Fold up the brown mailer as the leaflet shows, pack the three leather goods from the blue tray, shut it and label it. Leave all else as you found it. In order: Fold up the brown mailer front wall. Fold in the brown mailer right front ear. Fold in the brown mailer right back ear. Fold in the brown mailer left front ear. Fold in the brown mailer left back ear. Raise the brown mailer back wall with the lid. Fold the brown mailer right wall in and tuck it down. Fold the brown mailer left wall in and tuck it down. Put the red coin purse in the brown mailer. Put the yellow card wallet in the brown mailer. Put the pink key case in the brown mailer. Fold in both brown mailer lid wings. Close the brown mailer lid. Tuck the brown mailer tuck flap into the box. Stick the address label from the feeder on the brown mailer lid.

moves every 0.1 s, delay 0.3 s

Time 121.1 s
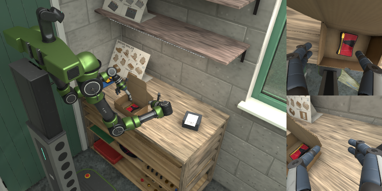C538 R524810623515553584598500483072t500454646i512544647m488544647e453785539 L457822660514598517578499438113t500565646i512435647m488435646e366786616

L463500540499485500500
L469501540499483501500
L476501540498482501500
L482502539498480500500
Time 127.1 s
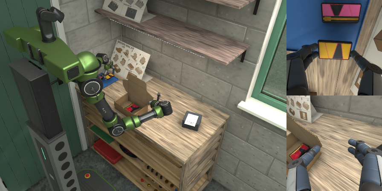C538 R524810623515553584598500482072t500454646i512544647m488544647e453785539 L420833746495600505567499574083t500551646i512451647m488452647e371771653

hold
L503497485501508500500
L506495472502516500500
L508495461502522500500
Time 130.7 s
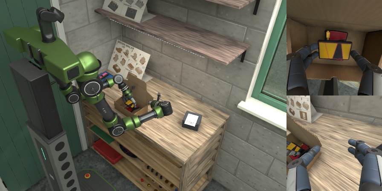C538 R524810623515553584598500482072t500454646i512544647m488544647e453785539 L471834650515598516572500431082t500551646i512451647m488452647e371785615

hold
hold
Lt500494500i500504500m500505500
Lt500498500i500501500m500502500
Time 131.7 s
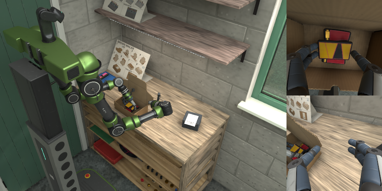C538 R524810623515553584598500482072t500454646i512544647m488544647e453785539 L471840650516597516572500431086t500553645i512450647m488451646e371785615

Lt500513500
Lt500506500
hold
hold
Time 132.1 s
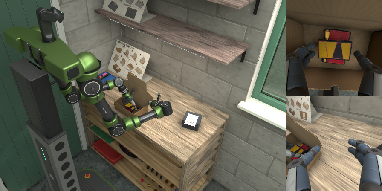C538 R524810623515553584598500482072t500454646i512544647m488544647e453785539 L471840650516597516572500431108t500564646i512439647m488439647e371785615

L498496499
L498478499
L496458500
L489450505500498500500
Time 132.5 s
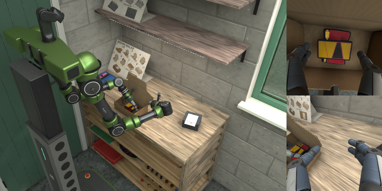C538 R524810623515553584598500482072t500454646i512544647m488544647e453785539 L471840650516597516572500431122t500570646i512431647m488431647e371785615

L479456513499496500500
L467472523499494500500
L457484532499492500500
L451494538499490500500
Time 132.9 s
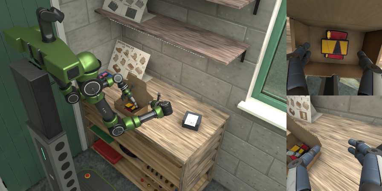C538 R524810623515553584598500482072t500454646i512544647m488544647e453785539 L470829650516597516572500431122t500570646i512431647m488431647e371785615

L449496541500489500500
L450498541500489500500
L452498541500488500500
L457499542500486500500
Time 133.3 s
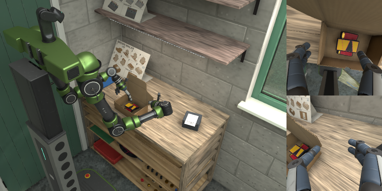C538 R524810623515553584598500483072t500454646i512544647m488544647e453785539 L457822660515598517578499438122t500570646i512431647m488431647e364787615

L462500543499485500500
L467501544499483500500
L472501545499481500500
L477501545500479500500
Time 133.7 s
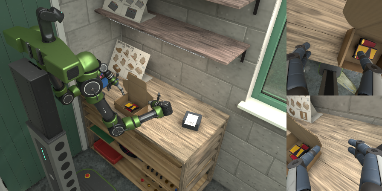C538 R524810623515553584598500483072t500454646i512544647m488544647e453785539 L441821675513598518586498449122t500570646i512431647m488431647e358788615

L481502546500478500500
L482502546500477499500
L483502546499477499500
L483502546499477499500
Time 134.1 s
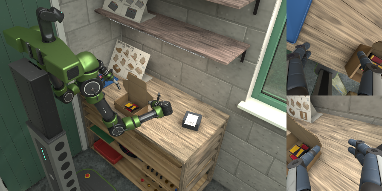C538 R524810623515553584598500482072t500454646i512544647m488544647e453785539 L431822688510598518594497466122t500570646i512431647m488431647e357787619

L483502546499478499500
L483502546500478499500
L483502546500478500500
L482502546500477500500
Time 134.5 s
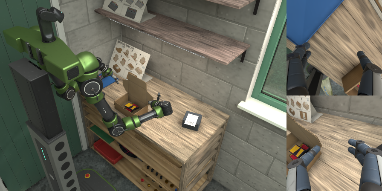C538 R524810623515553584598500482072t500454646i512544647m488544647e453785539 L425823707505598519600496497122t500570646i512431647m488431647e359786625

L483501546499477499500
L483502546499477499500
L483502546499478499500
L483504546500478500500
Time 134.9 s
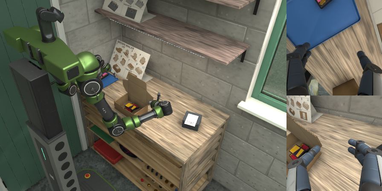C538 R524810623515553584598500482072t500454646i512544647m488544647e453785539 L419824723500598518597496523122t500570646i512431647m488431647e361783633

L483505545500478499500
L483507544500477499500
L484509543499477499500
L485510540499479500500
